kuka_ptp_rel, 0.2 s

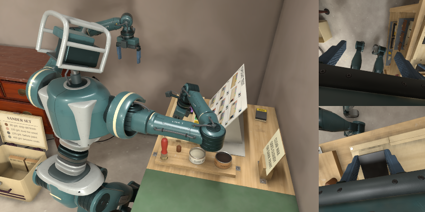R joints 76 87 -74 127 -72 83 -65, 312 -293 63, -9 33 -94, 97 23 -1, 55. L joints 117 17 -90 74 -67 104 -120, 481 58 263, 0 0 -100, 0 -100 0, 110. Torso joints 278. Base. Camera -614 -688 845, 74 38 -56, 46 -89 1

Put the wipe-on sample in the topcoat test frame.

R: PTP_REL {A1 -0.14, A2 -0.19, A3 -0.06, A4 0.20, A5 -0.35, A6 -0.03, A7 -0.27}
R: GRIP(45.8)
